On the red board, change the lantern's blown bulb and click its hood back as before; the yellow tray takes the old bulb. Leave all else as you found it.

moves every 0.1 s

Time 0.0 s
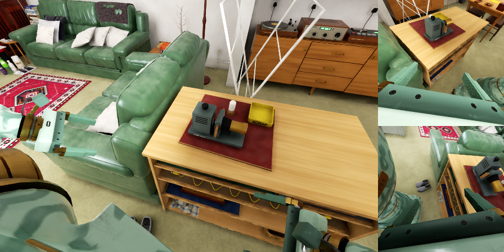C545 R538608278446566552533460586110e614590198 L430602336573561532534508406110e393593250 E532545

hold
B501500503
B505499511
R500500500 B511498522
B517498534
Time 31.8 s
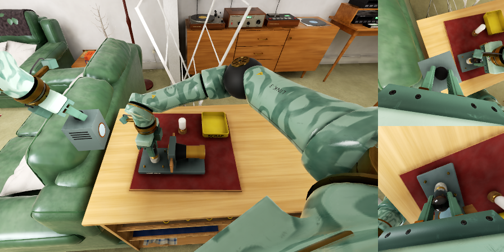C547 R468637345500600500505500600031e533555336 L417596348521591537588499453029e399556256 E468547

R499499501499443500500
R500499500499443500500
R500499500499442500500
R500499500498442500500
R500499499498443500500
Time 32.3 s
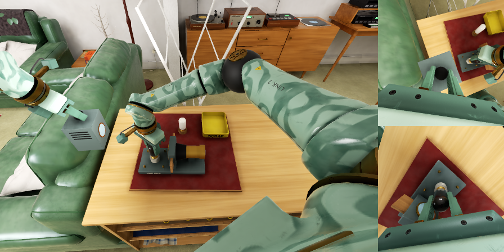C547 R468637345499600501416499554031e532551336 L417596348521591537588499453029e399556256 E468547

R500499499498443499500
R501499499498442499500
R501499499499448500500
R501498499500469500500
R501496499500489499500
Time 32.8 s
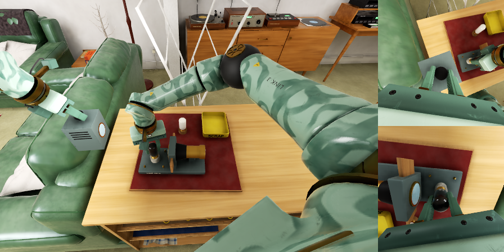C547 R468637345499600500405499468031e531548336 L417596348521591537588499453029e399556256 E468547

hold
hold
R501499499500500500500
hold
R501498499
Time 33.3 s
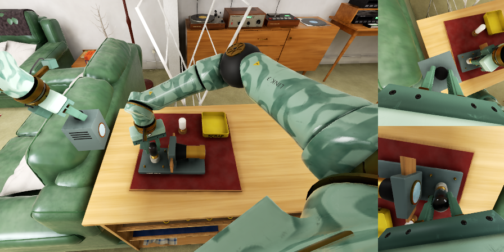C547 R468636345499600500406500467031e531547336 L417596348521591537588499453029e399556256 E468547

R501493500
R501484500500503500500
R500470500500511500500
R501460500500522500500
R504457503501531501500
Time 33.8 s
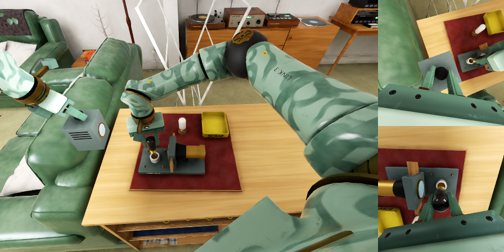C547 R468625345499600500402499483031e533541337 L417596348521591537588499453029e399556256 E468547

R509461507503537502500
R518472516506540506500e533488505
R527485524508540510500
R533496528509537514500
R535502530509536516500
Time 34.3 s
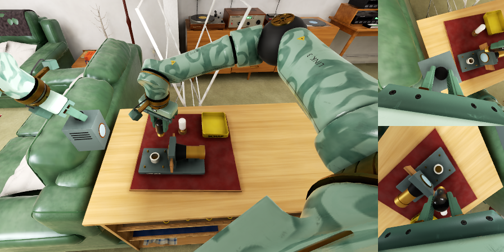C547 R479614355489598513414484549031e552536339 L417597348521591537588499453029e399556256 E468547

R534503531508535518500
R534504531507534519500
R535505530506533521500
R535506530504533522500
R536509531501534524500
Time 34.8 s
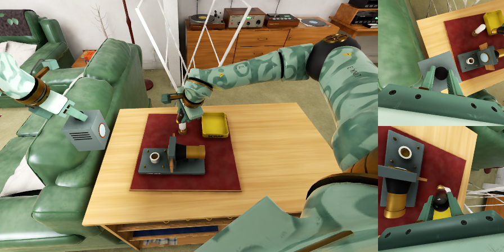C547 R497616371470588537469455584031e579545335 L417597348521591537588499453029e399556256 E468547

R536512531499533526500
R538515531498533528500
R538519531496533529500
R538524531493533530500
R537527530491531531500
